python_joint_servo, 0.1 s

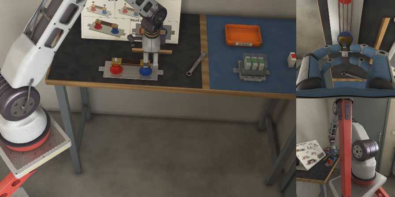R joints 0 38 105 0 37 -49, 812 4 912, 0 0 -100, 65 76 0, 19, tips 18 -18 130, 18 17 130, -18 17 130, -18 -17 131. Torso joints 452. Base. Camera 66 -836 2095, 41 46 -78, 77 -63 3
arm.servo_j([-0.008, 0.666, 1.833, -0.005, 0.646, -0.858])
arm.gripper.move(0.019)
arm.move_thumb(0.018, -0.018, 0.130)
arm.move_index(0.018, 0.017, 0.130)
arm.move_middle(-0.018, 0.017, 0.130)
arm.move_ring(-0.018, -0.017, 0.131)
torso.move(0.452)
base.move(0.000, 0.000, 0.000)

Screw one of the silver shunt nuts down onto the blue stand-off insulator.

arm.servo_j([-0.021, 0.671, 1.822, -0.007, 0.650, -1.331])
arm.move_index(0.018, 0.018, 0.130)
